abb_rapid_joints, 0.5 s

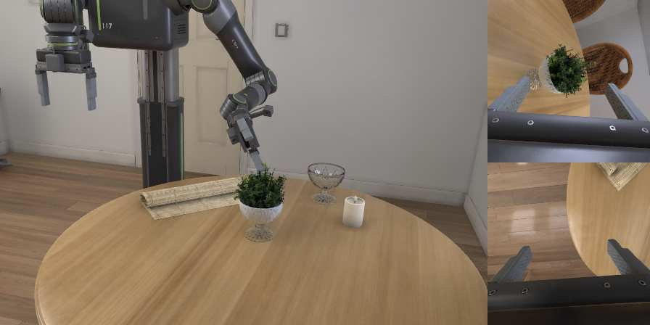R joints 63 -22 56 -4 -115 30, 594 78 303, 0 0 -100, 0 100 0, 110. L joints -23 29 114 -33 -40 -47, 417 486 171, 80 49 -34, 49 -21 85, 110. Torso joints 805. Camera 1533 721 548, -92 -22 -34, -24 97 3
T_ROB_R: MoveAbsJ [63.2,-21.6,55.5,-3.6,-115.4,30.1], vmax, fine, tool0;
T_ROB_R: g_MoveTo 110.0;
T_ROB_L: MoveAbsJ [-23.2,29.4,113.7,-33.0,-40.5,-47.2], vmax, fine, tool0;
T_ROB_L: g_MoveTo 110.0;
Set_torso [804.7];

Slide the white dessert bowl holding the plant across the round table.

T_ROB_L: MoveAbsJ [-19.1,27.1,101.3,-39.6,-28.9,-84.0], vmax, fine, tool0;
